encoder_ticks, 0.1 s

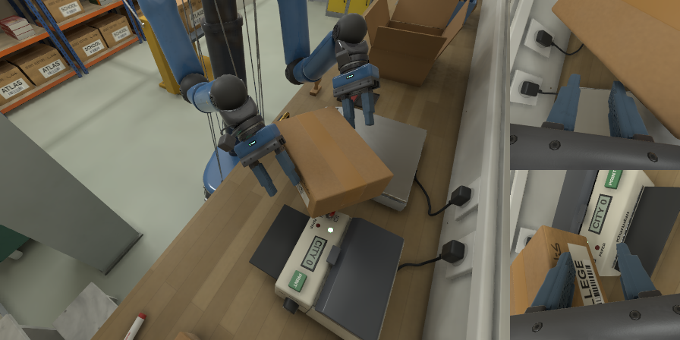R joints -18 32 93 5 -70 -138, 727 13 194, 74 33 -59, -12 -80 -59, 49. L joints 7 16 125 12 -89 122, 618 239 219, 79 -10 -60, -53 -59 -60, 35. Torso joints 664. Camera 994 -86 620, -60 9 -80, 22 97 -5
1845,2407,3103,2107,1247,475,49,2130,2228,3475,2180,1034,3436,35,664

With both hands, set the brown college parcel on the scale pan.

1802,2430,3066,2189,1258,405,53,2163,2179,3544,2152,1041,3487,35,665
